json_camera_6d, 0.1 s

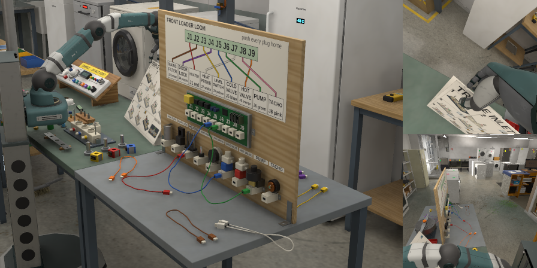R -244 -373 3201, -47 87 12, 79 36 50, 18, tips 15 24 124, 16 70 125, 6 44 74. Base. Camera 995, -1 -94 -33
{"arm": {"position": [-0.244, -0.373, 3.201], "rotation": [-0.394, -0.330, 0.858, 0.787, 0.361, 0.500], "gripper": 0.018, "thumb": [0.015, 0.024, 0.124], "index": [0.016, 0.070, 0.125], "middle": [0.006, 0.044, 0.074]}, "base": [0.000, 0.000, 0.000]}

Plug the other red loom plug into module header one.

{"arm": {"position": [-0.246, -0.372, 3.204], "rotation": [-0.392, -0.328, 0.859, 0.789, 0.360, 0.498], "gripper": 0.018, "thumb": [0.015, 0.023, 0.124], "index": [0.015, 0.070, 0.125], "middle": [0.006, 0.044, 0.074]}, "base": [0.000, 0.000, 0.000]}
